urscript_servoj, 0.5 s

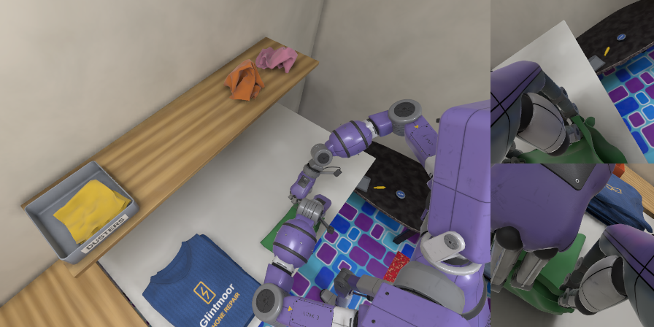R joints 113 47 -119 103 120 -34 -55, 428 -97 869, -5 3 -100, 5 100 2, 0, tips 17 40 125, 22 51 126, 4 47 125, -13 47 122. L joints 73 23 -74 112 62 -64 -8, 339 -97 869, -5 0 -100, -3 100 0, 0, tips 16 -44 122, 21 -58 126, 4 -55 125, -13 -52 122. Torso joints 451. Base. Camera 304 392 1826, 36 -42 -83, -76 -65 0
servoj([1.9771, 0.8241, -2.0769, 1.7975, 2.0979, -0.5934, -0.9650]) # right
rq_move(255) # right
set_thumb([0.017, 0.040, 0.125]) # right
set_index([0.022, 0.051, 0.126]) # right
set_middle([0.004, 0.047, 0.125]) # right
set_ring([-0.013, 0.047, 0.122]) # right
servoj([1.2667, 0.3945, -1.3002, 1.9487, 1.0795, -1.1206, -0.1447]) # left
rq_move(255) # left
set_thumb([0.016, -0.044, 0.122]) # left
set_index([0.021, -0.058, 0.126]) # left
set_middle([0.004, -0.055, 0.125]) # left
set_ring([-0.013, -0.052, 0.122]) # left
set_torso([0.451])
set_base([0.000, 0.000, 0.0000])

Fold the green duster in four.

servoj([2.0846, 0.6508, -2.1352, 1.8123, 2.0347, -0.5421, -0.7276]) # right
set_thumb([0.022, 0.084, 0.097]) # right
set_index([0.018, 0.024, 0.111]) # right
set_middle([0.006, 0.035, 0.118]) # right
servoj([1.2578, 0.5819, -1.2255, 2.0668, 1.2060, -1.0910, -0.2343]) # left
set_thumb([0.021, -0.079, 0.101]) # left
set_index([0.019, -0.031, 0.113]) # left
set_middle([0.005, -0.043, 0.119]) # left
set_ring([-0.013, -0.051, 0.122]) # left
set_torso([0.450])
